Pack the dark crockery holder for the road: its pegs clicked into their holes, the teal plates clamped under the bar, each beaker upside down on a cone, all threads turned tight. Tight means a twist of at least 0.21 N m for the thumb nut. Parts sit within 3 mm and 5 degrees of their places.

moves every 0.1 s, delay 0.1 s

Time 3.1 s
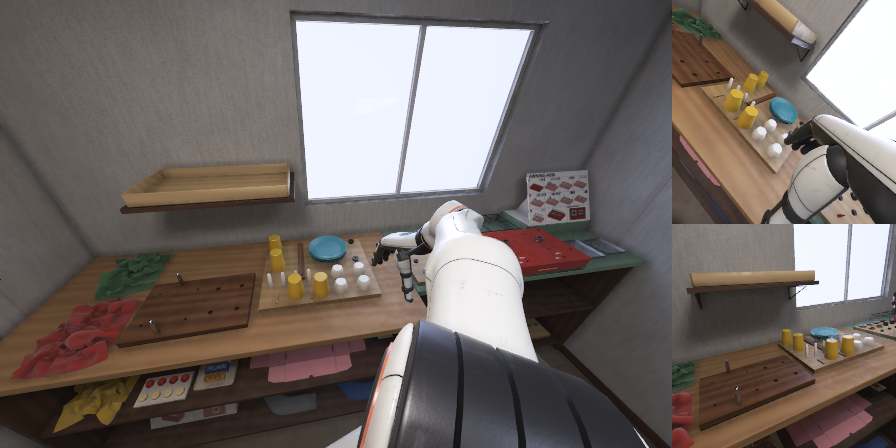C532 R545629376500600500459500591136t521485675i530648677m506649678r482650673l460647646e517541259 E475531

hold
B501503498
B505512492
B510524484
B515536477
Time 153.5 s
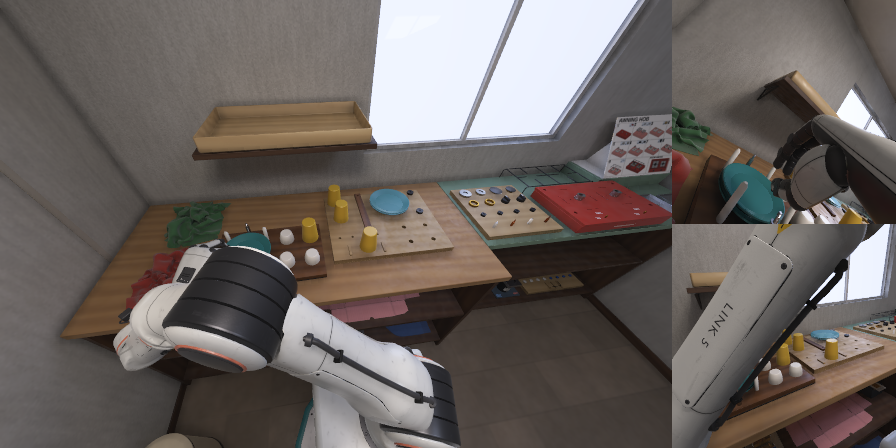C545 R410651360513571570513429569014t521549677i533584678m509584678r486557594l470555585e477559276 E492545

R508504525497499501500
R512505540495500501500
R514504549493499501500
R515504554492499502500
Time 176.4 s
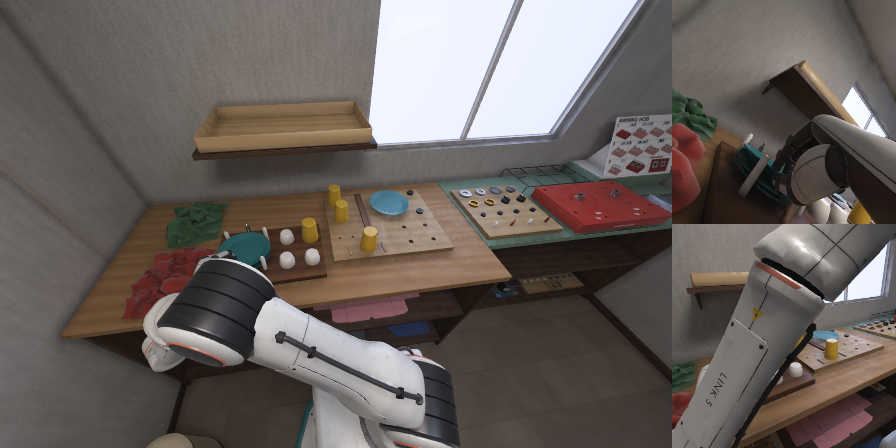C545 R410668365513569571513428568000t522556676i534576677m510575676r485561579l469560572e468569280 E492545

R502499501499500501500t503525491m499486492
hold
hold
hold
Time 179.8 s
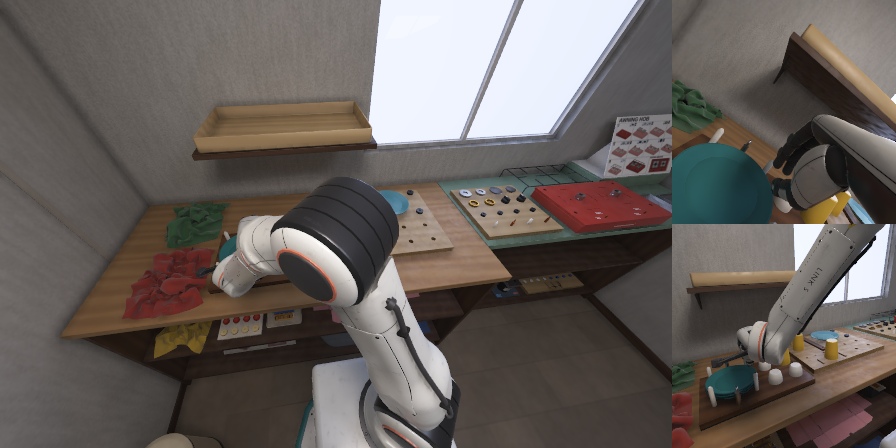C545 R435657389496585552492448585014t521549676i534584678m509584678r486557594l470555585e503545287 E492545

R518510515497496500500
R509514506
R503519501500500500500
R500516499
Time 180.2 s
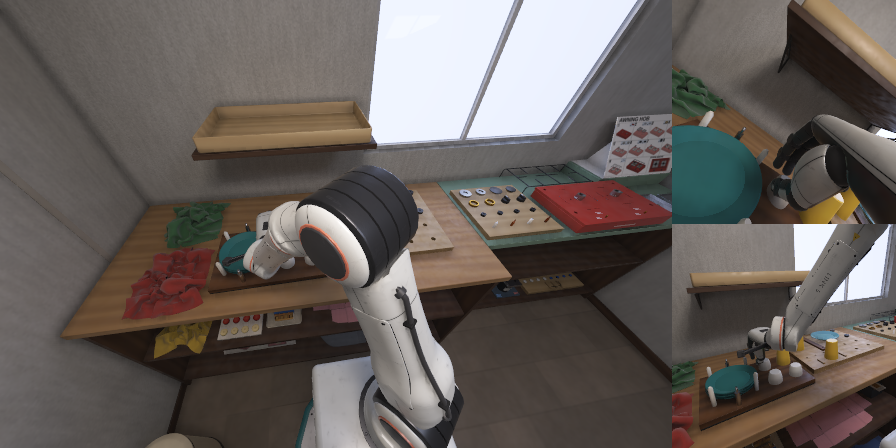C545 R442664396493588546487453587014t521549676i534584678m509584678r486557594l470555585e506545291 E492545

R499510499
R498504499
R497500499
R496499499
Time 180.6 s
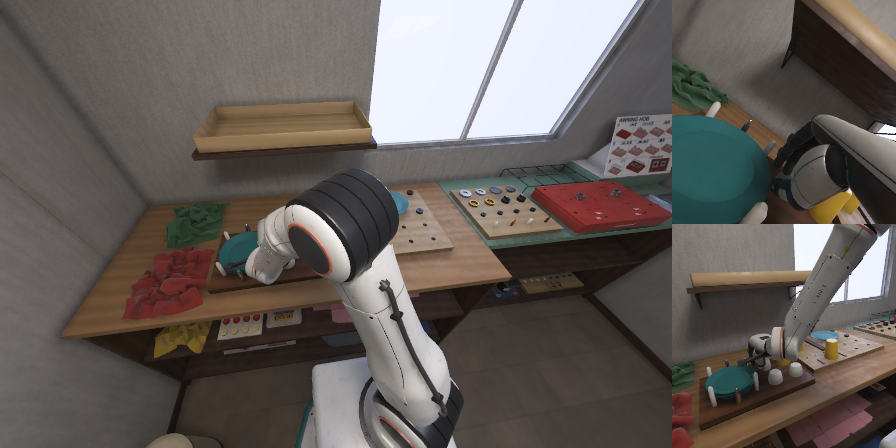C545 R441669395493588546487453587014t521549676i534584678m509584678r486557594l470555585e503547294 E492545

R497499498
hold
hold
R503498500
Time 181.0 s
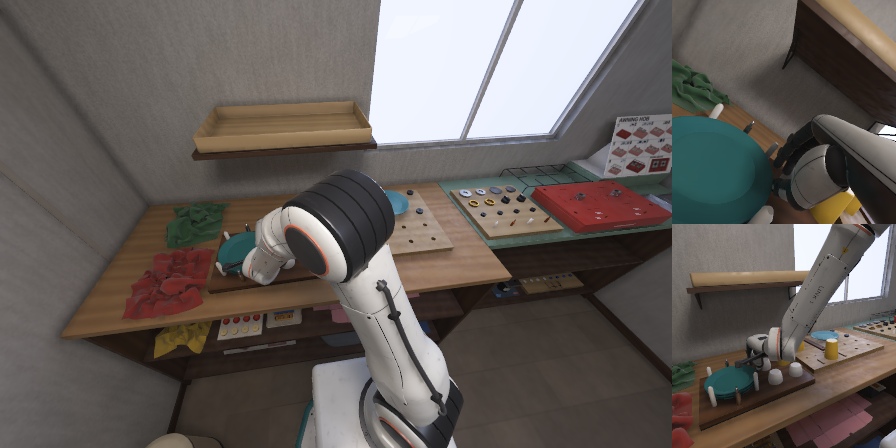C545 R440669395494588546487453587014t521549676i534584678m509584678r486557594l470555585e502547294 E492545

R506497501
R507494501
R506489500
R504477500
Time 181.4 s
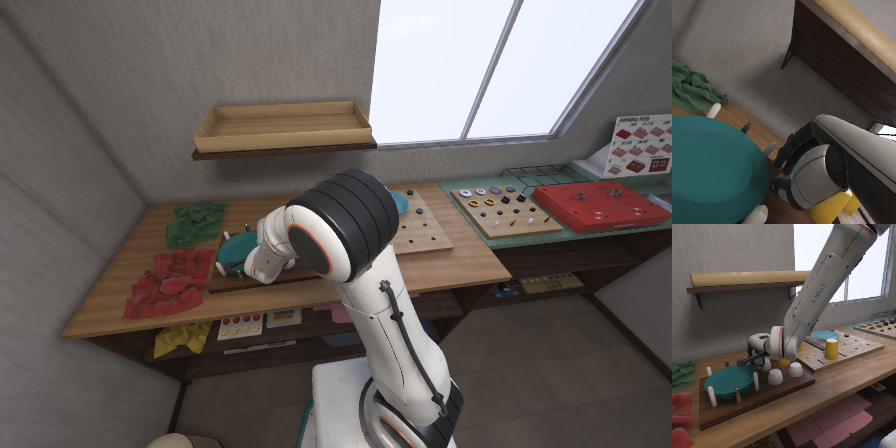C545 R441668395493588546487453587014t521549676i534584678m509584678r486557594l470555585e503547293 E492545

R503468500
R502467500
R501474499
R501486499
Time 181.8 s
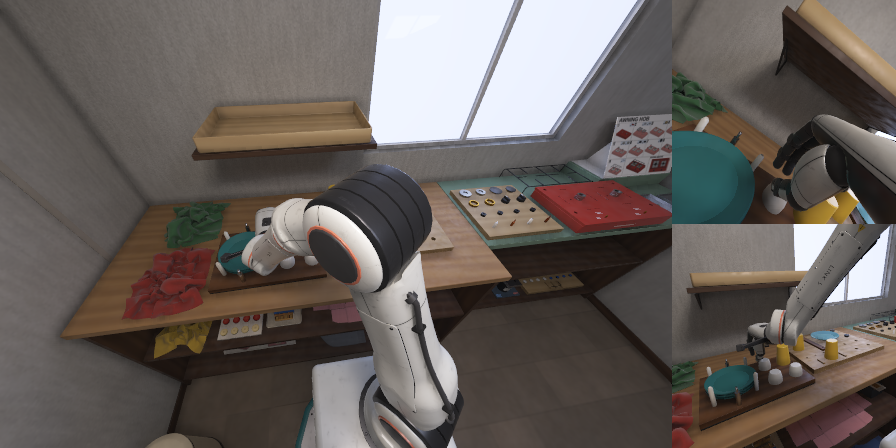C545 R442657396493588546487453587014t521549676i534584678m509584678r486557594l470555585e510543288 E492545

R500494500
R501499500
hold
hold
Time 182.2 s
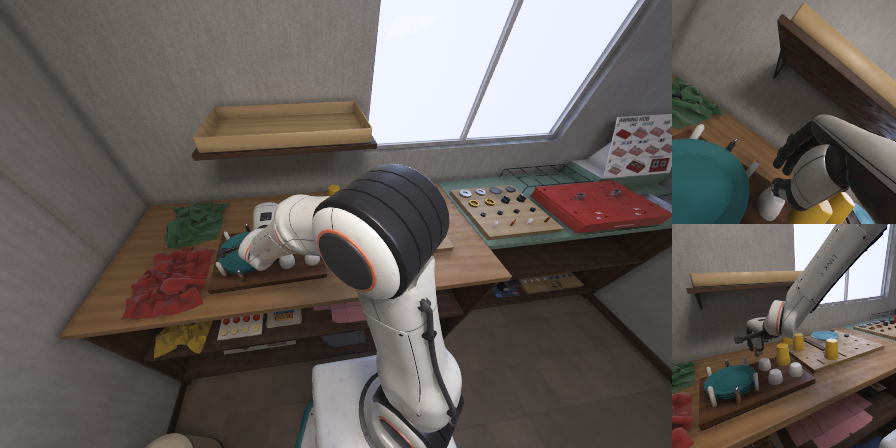C545 R442653396493588546487453587014t521549676i534584678m509584678r486557594l470555585e511542286 E492545

hold
R511495500500499501500t500494500i500506500m500506500
R523491502501499501500t500493500i500507500m500507500
R539489506502499502500
R549491509502499502500i500502500
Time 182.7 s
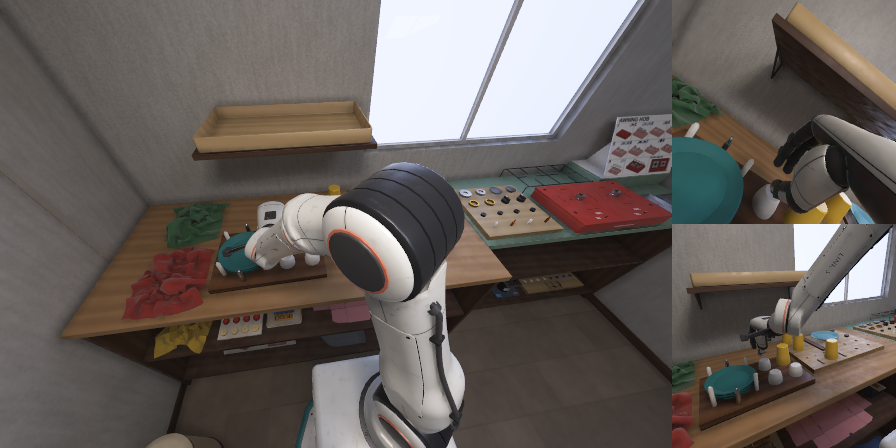C545 R447651396492588547487453587023t521545676i534589678m509588678r486557594l470555585e515540285 E492545

R556494512501499501500
R554497513501499501500
R553500515500499501500
R551501517
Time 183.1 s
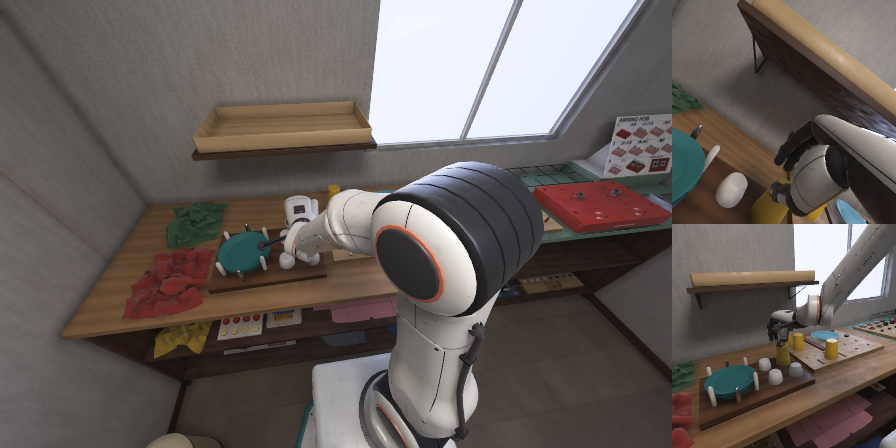C545 R469649401489587548486451586027t521542676i534591678m509591678r486557594l470555585e525537280 E492545

R550502518500500500500
R549504518499500500500
R548505518
R549505519499500500500
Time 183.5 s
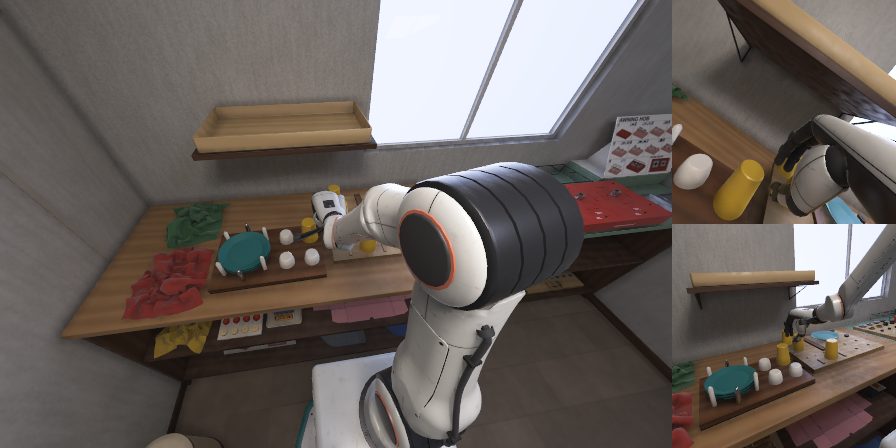C545 R490650408488588547485452586027t521542676i534591678m509591678r486557594l470555585e530537281 E492545

R548505518498500499500
R550505519498501499500
R551505520498501499500
R552505520497501499500
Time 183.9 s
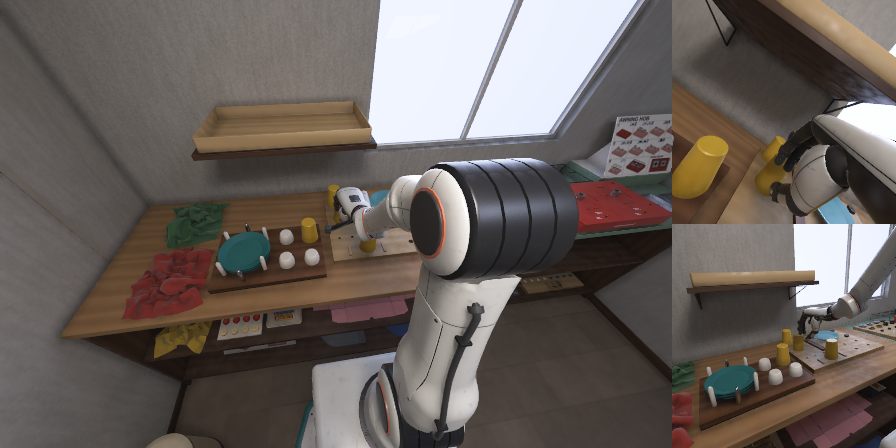C545 R511653416488589544485455588027t521542676i534591678m509591678r486557594l470555585e534538287 E492545

R552505520496501498500
R551505519496502498500
R551506520496502498500
R551507520495502498500
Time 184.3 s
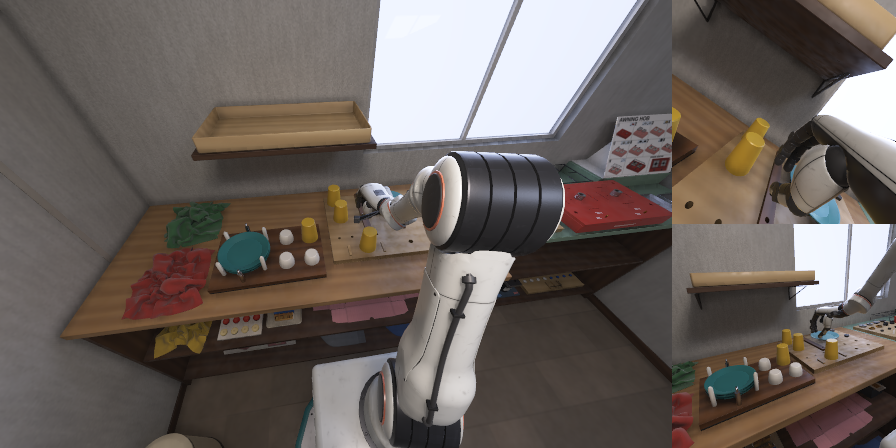C545 R533656425490592539485460591027t521542676i534591678m509591678r486557594l470555585e539541295 E492545

R550508519495502498500
R549509519495502497500
R548511519494502497500
R544512519494502497500
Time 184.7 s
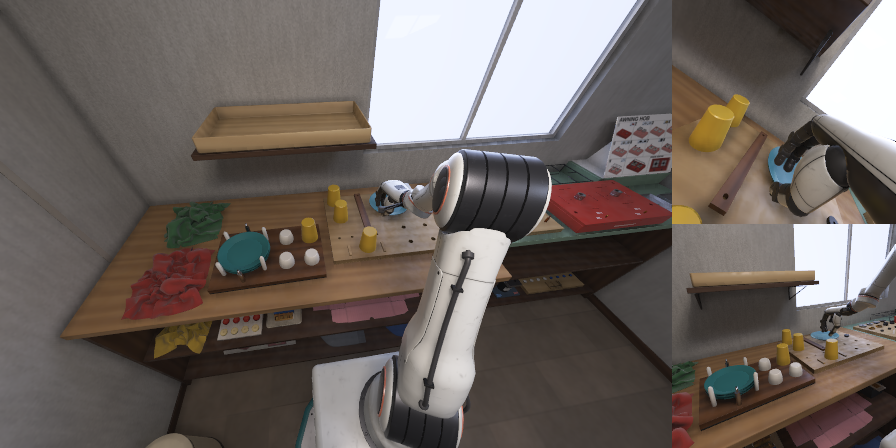C545 R556661433493595531486469594027t521542676i534591678m509591678r486557594l470555585e547546305 E492545

R534513514496502498500
R522511509498502498500
R510506504
hold
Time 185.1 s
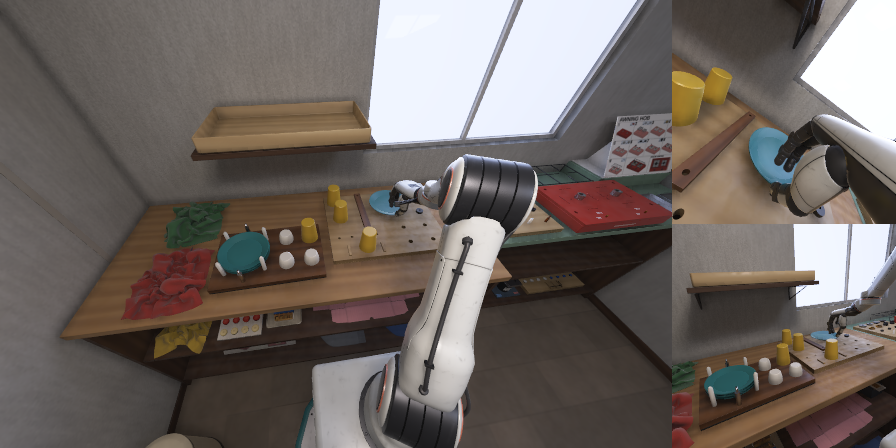C545 R571667439496597523488476596027t521542676i534591678m509591678r486557594l470555585e553553313 E492545

hold
hold
hold
hold
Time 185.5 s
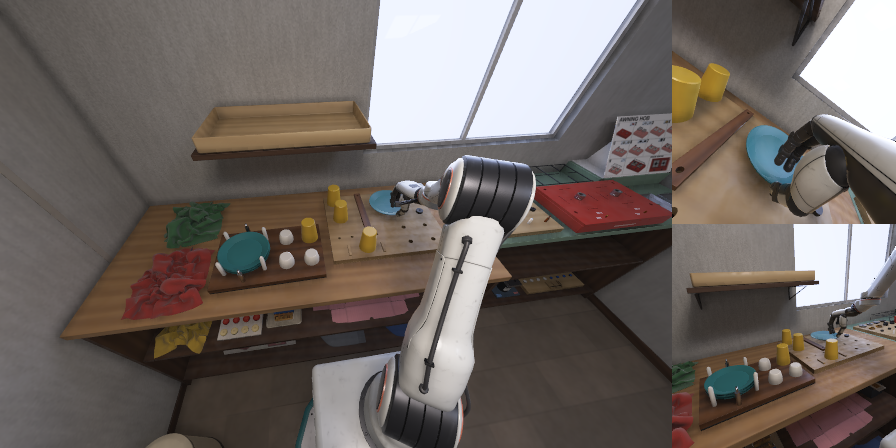C545 R572668439497597524488476596027t521542676i534591678m509591678r486557594l470555585e554553314 E492545

R498498498
hold
hold
R499500499
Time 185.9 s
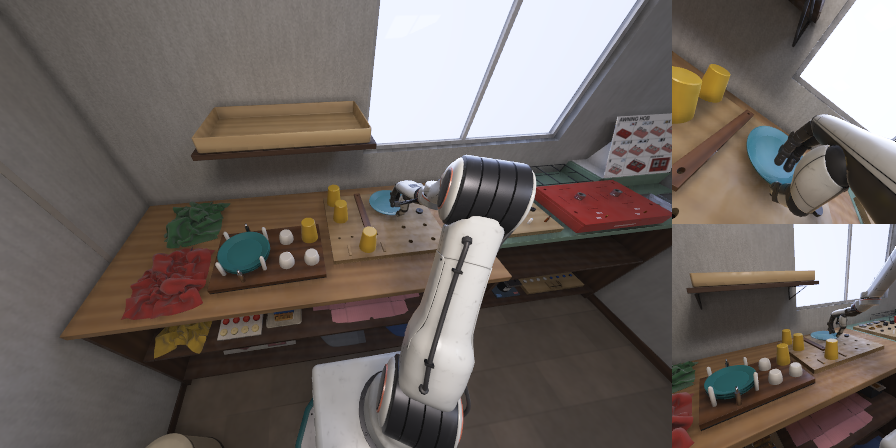C545 R571667439497597524488476596027t521542676i534591678m509591678r486557594l470555585e553553314 E492545

hold
hold
R499504500497500500500
R498509502494500499500
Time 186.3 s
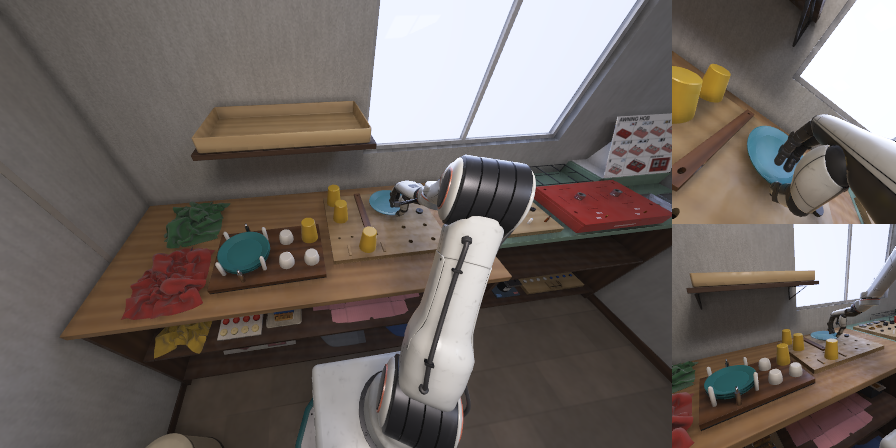C545 R571668439497597523488476596027t521542676i534591678m509591678r486557594l470555585e553553314 E492545

R497512505493500498500
R497512504492500498500
R499510499494500499500
R500506493496500499500
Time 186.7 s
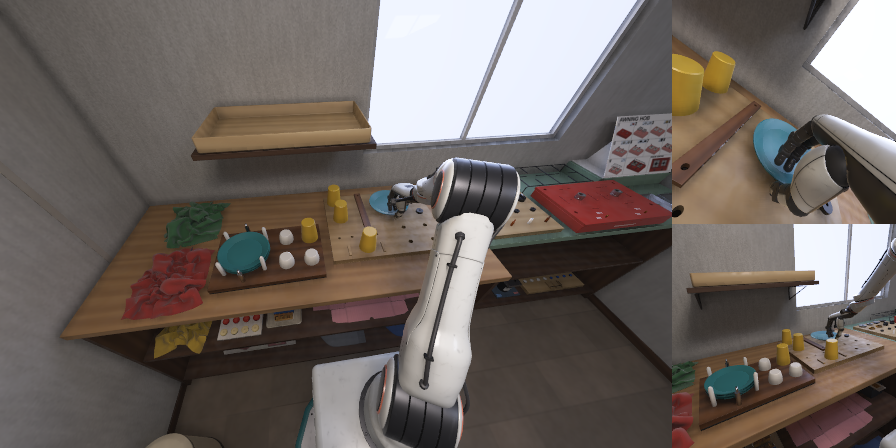C545 R570674440498599512488488598027t521542676i534591678m509591678r486557594l470555585e553556318 E492545

R501502485
R502500478
R504500474
R504500474
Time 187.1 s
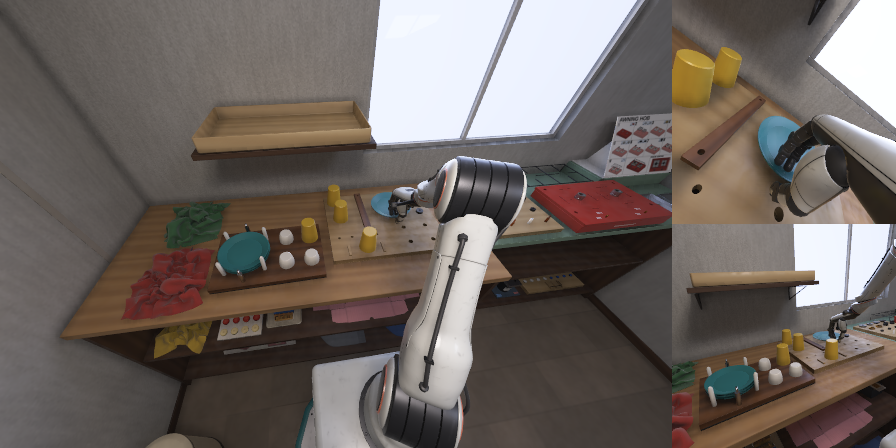C545 R571675433499599510488490599028t521542676i534591678m509591678r486557594l470555585e553555316 E492545

R503500474
R502500475
R503500475
R503500474
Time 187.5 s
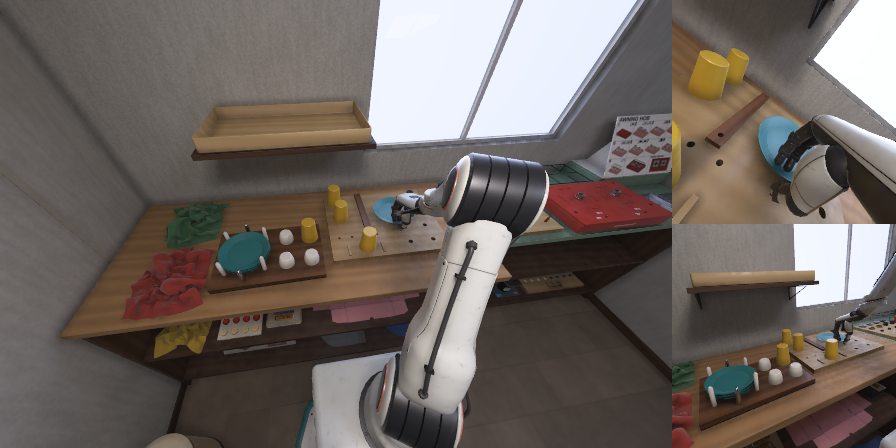C545 R572675423499599511488489599028t521542676i534591678m509591678r486557594l470555585e553550310 E492545

R503501474
R503501474m499499499
R504500474
R503500474
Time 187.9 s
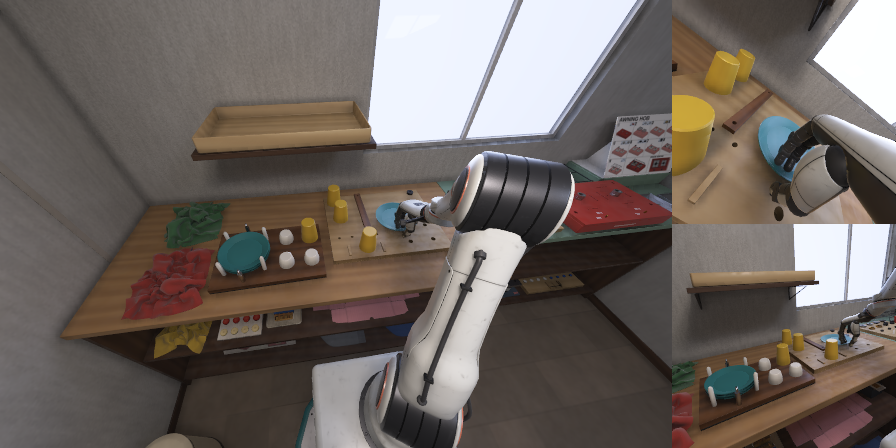C545 R574675412499599511488489599028t521542676i534591678m509591678r486557594l470555585e552546303 E492545

R503500475
R503501475
R503501475m501500501
R503501475
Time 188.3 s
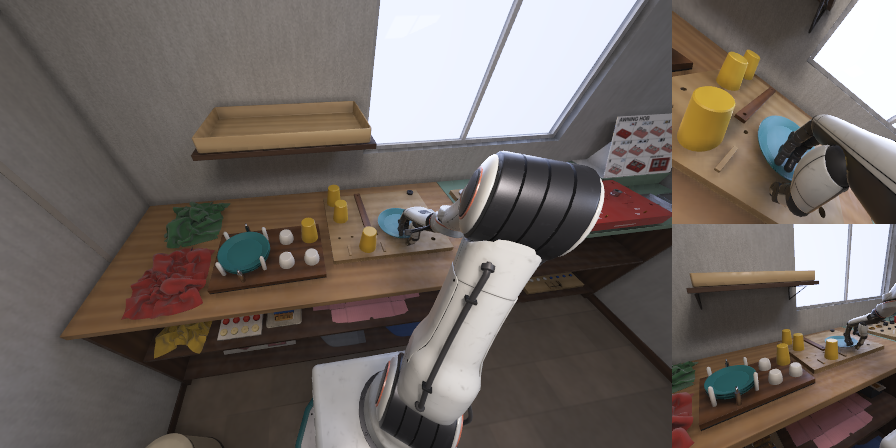C545 R575674401499599511488489599028t521542676i534591678m508591677r486557594l470555585e551543297 E492545

R503501475
R503501474m500499500
R503501474
R503501476
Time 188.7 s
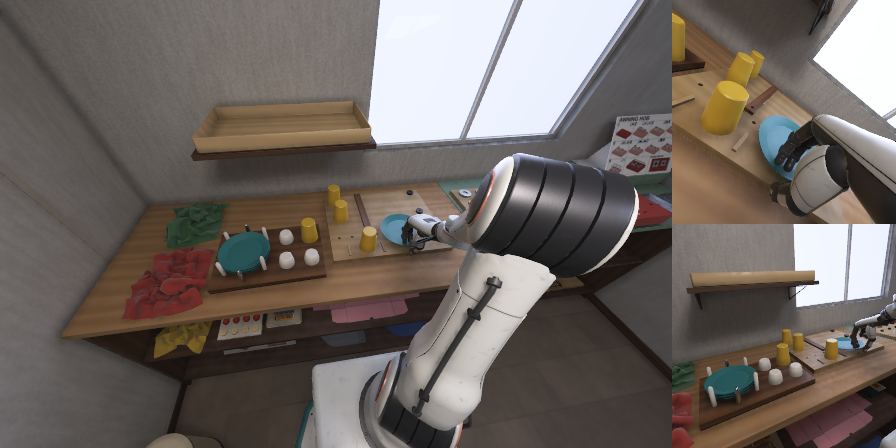C545 R576674391499599511488489599028t521542676i534591678m509591678r486557594l470555585e550541290 E492545

R503501478
R504502481501499501500
R505502489506496502500
R507502495511494503500
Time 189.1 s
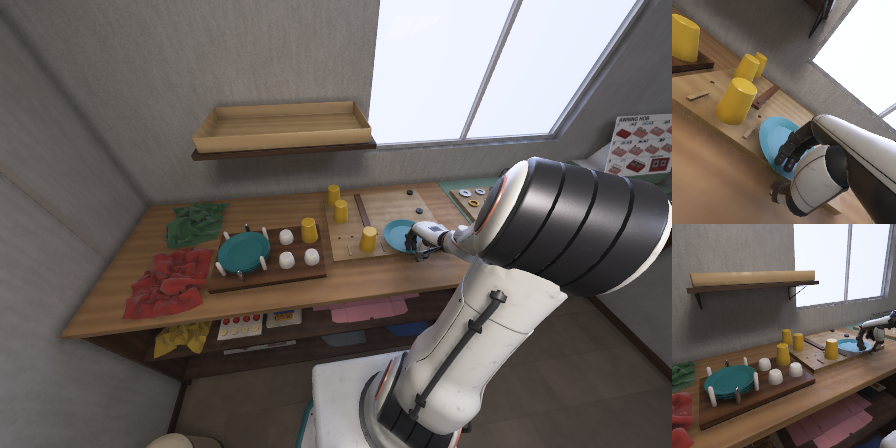C545 R578674382498599514486486598027t521542676i534591678m509590678r486557594l470555585e549539285 E492545

R508503499514493504500
R509502500516492504500
R509502500517493504500m500501500
R509503500517493505500
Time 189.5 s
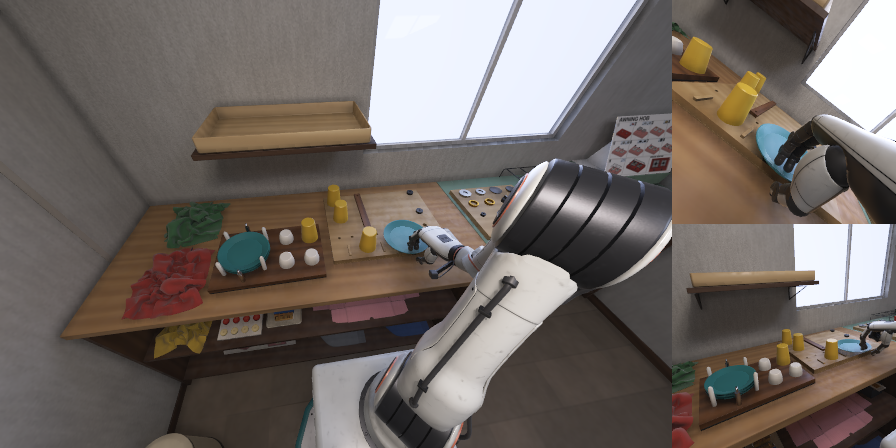C545 R580675382491594534477465591027t521542676i534591678m509590678r486557594l470555585e557542288 E492545

R508505501516493506500
R507505501515493506500
R506504501514494506500
R505503500511495505500
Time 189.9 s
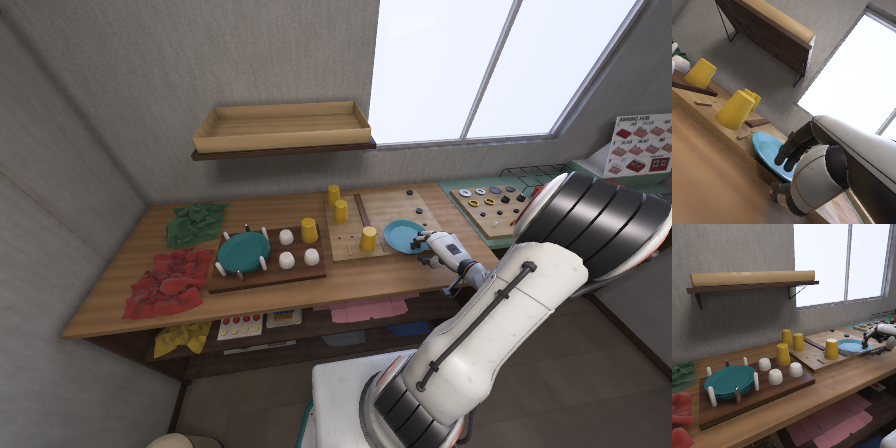C545 R583676384480582553472443577028t521542676i534591678m509591678r486557594l470555585e571549295 E492545

R502502500
R500501500502499501500
hold
hold
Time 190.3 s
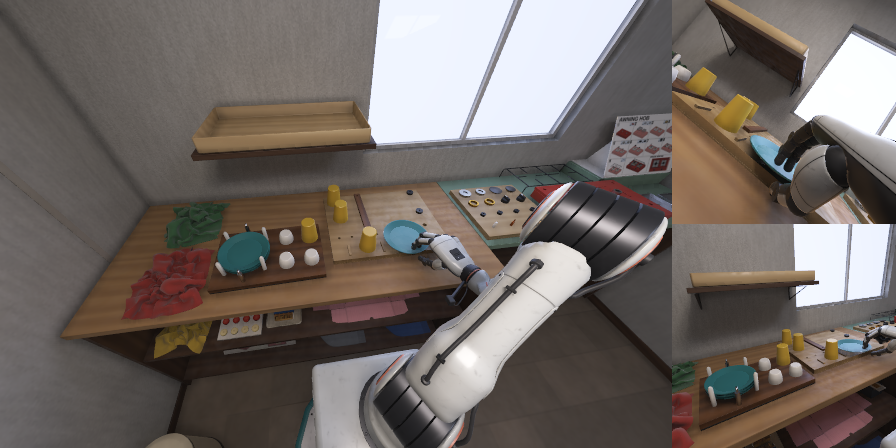C545 R584677384476577559471436572028t521542676i534591678m509591678r486557594l470555585e579555298 E492545

hold
hold
R499499501
hold
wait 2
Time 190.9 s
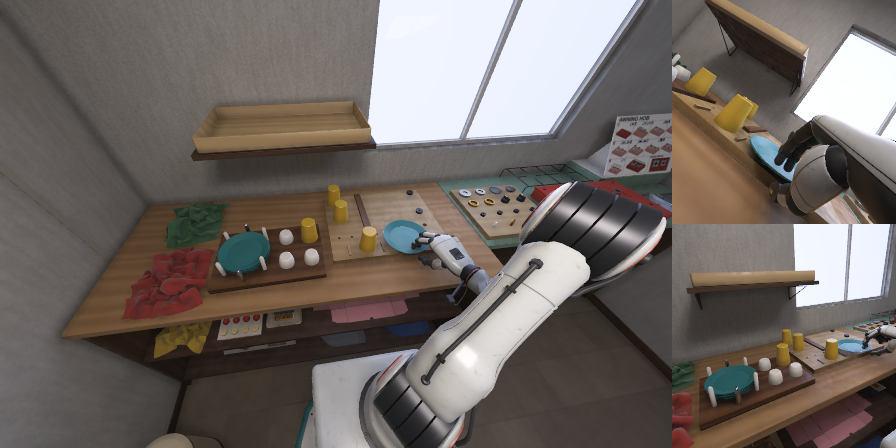C545 R584677384476577559471436572028t521542676i534591678m509591678r486557594l470555585e579555298 E492545

R500500499500502500500t500504500i500495500m500495500
R500500499500505500500
R499500499500505500500t500504500i500495500m500495500
R499500500500504500500t500504500i500495500m500495500
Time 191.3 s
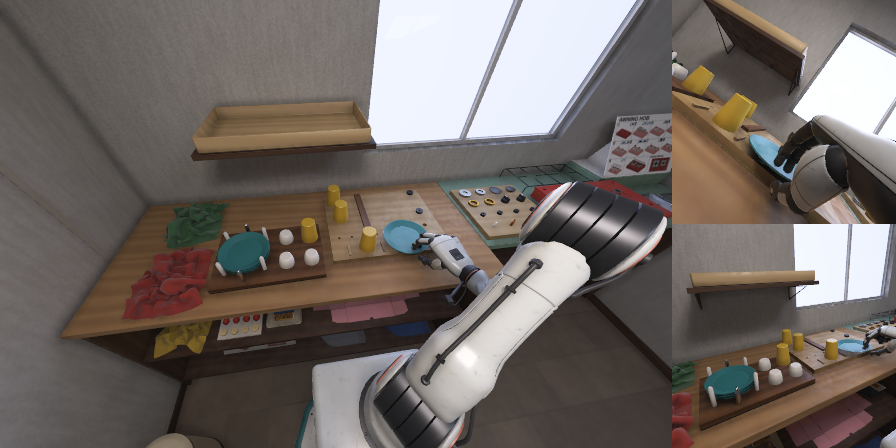C545 R584677384477577559474436573021t521545676i534587678m509587678r486557594l470555585e578554298 E492545

R499500500500503500500t500504500i500495500m500495500
Rt500504500i500495500m500495500
Rt500504500i500494500m500498500
Rt500504501i500499500m500500499
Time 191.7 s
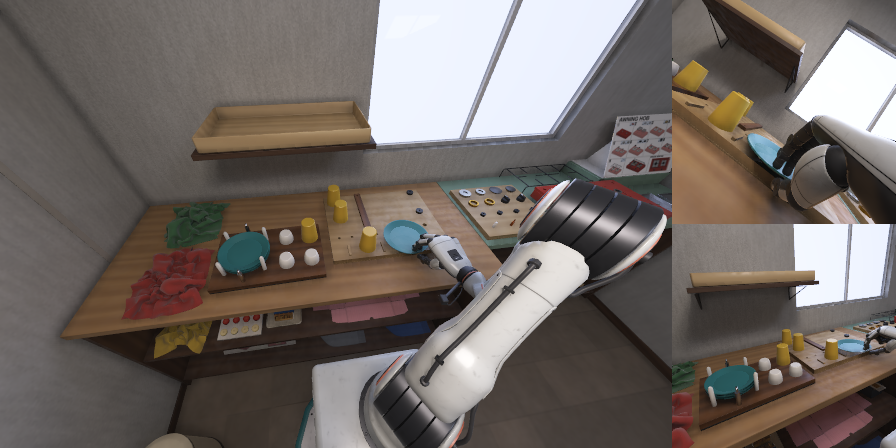C545 R584677385480577560477436574011t521549676i534582678m509582678r486557594l470555585e577554298 E492545

Rt500504500m500501499
Rt500505500m500501500
Rt500506499i500500499
Rt500505500
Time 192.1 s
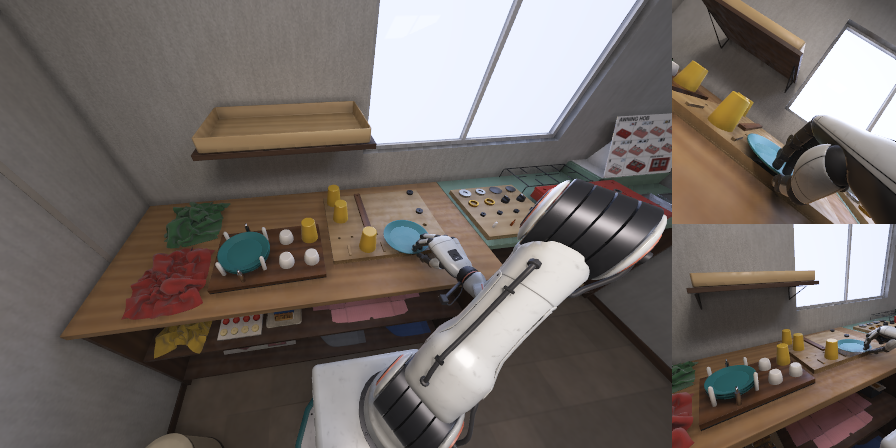C545 R584677385480577560477436574006t521555677i534582679m509583678r486557594l470555585e577554298 E492545

Rt500505498i499495499m500498499
Rt502515494i498489497m499492496r500500496l500501497
Rt503526489i497484495m499487494l501500496
Rt503529488i497484494m499487494r500500496l501501496
Rr500500496l501501496
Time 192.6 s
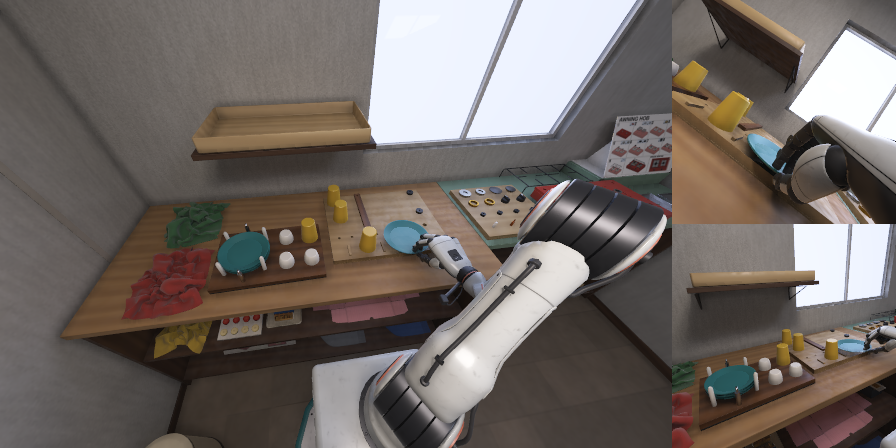C545 R584677385480577561477436573002t521557676i534579678m509581677r486557591l470556581e577554298 E492545

Rr500500496
R500500499500500499500r500500496l500501497
Rr499501496l500501497
hold
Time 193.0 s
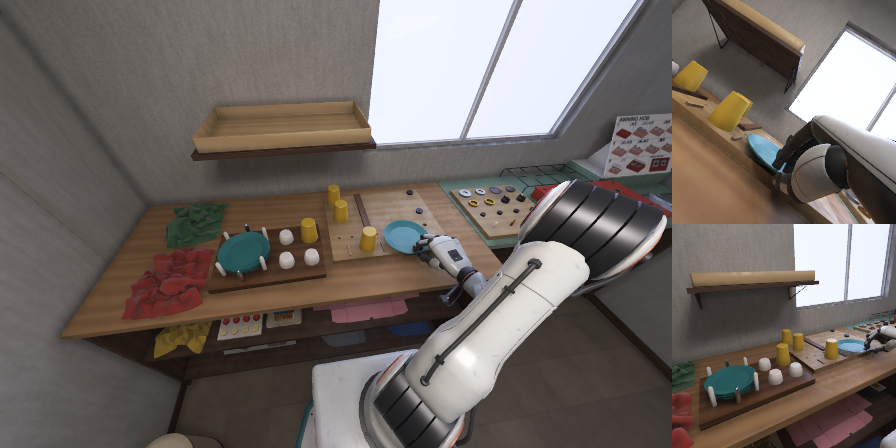C545 R584677385480577561477436573001t521557676i534579678m509580677r486557586l470557577e578554298 E492545

Rt503529488r500501496l500501497
hold
R499499500r500501497l500501497
R499495500502500501500
